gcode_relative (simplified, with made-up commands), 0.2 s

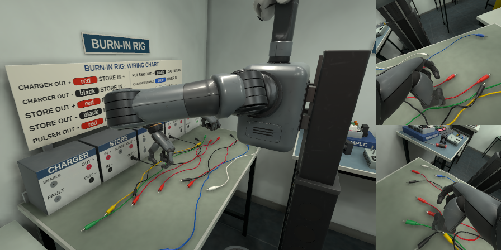R 413 -288 86, 21 -27 -94, -98 -10 -19, 13, tips 17 26 107, 26 67 109, 6 44 75, -13 40 66. L 416 175 74, 12 30 -95, 96 20 19, 12, tips 17 -26 108, 26 -67 109, 6 -44 75, -13 -40 66. Base. Camera -53 717 495, 49 -80 -33, -85 -52 0

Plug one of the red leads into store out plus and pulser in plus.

T1 G91 G1 X-10.4 Y-13.6 Z-13.0 A-0.8 B1.2 C-6.3 S12.8
T2 G91 G1 X-10.0 Y4.7 Z-9.3 A0.5 B1.4 C8.1 S12.5
